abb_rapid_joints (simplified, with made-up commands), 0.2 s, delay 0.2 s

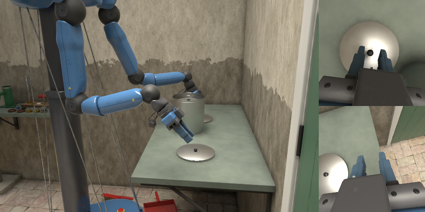R joints 5 -8 113 0 -63 0, 529 -253 171, 67 -6 -74, -8 -100 0, 30. L joints 30 15 77 8 -69 -22, 556 456 79, 40 7 -91, 17 -99 0, 30. Torso joints 769. Base. Camera 589 -1239 584, -17 95 -28, 99 16 -3
T_ROB_R: MoveAbsJ [4.7,-8.1,113.4,-0.1,-63.3,0.1], v10, fine, tool0;
T_ROB_R: g_MoveTo 29.6;
T_ROB_L: MoveAbsJ [30.0,14.9,76.6,8.5,-69.0,-21.8], v10, fine, tool0;
T_ROB_L: g_MoveTo 29.7;
Set_torso [768.9];
Set_base [0.0,0.0,0.0];

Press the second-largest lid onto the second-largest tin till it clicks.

T_ROB_L: MoveAbsJ [29.9,16.2,67.9,8.9,-61.6,-22.8], v200, fine, tool0;
Set_base [0.2,0.0,0.0];
